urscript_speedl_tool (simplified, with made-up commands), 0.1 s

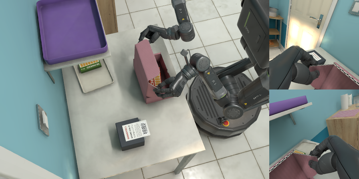R 18 1070 777, -73 54 -41, -57 -16 81, 0, tips 15 38 124, 24 52 126, 6 52 125, -10 40 58, -21 40 53. L 83 1069 519, -84 54 2, 12 16 98, 0, tips 15 -39 124, 24 -52 126, 6 -54 125, -9 -40 57, -21 -40 53. Base. Camera 1249, -1 90 44, 100 2 0

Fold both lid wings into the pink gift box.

right: speedl(in_tool([0.000, 0.000, 0.000, 0.00, 0.00, 0.00]), a=5)
right: rq_move(255)
right: set_thumb([0.000, 0.000, 0.000])
right: set_index([0.000, 0.000, 0.000])
right: set_middle([0.000, 0.000, 0.000])
right: set_ring([-0.004, 0.008, -0.009])
right: set_little([0.000, 0.000, 0.000])
left: speedl(in_tool([0.000, 0.000, 0.000, 0.00, 0.00, 0.00]), a=5)
left: rq_move(254)
left: set_thumb([0.000, 0.000, 0.000])
left: set_index([0.000, 0.000, 0.000])
left: set_middle([0.000, 0.000, 0.000])
left: set_ring([0.000, 0.000, 0.000])
left: set_little([0.000, 0.000, 0.000])
set_base([0.000, 0.000, 0.00])
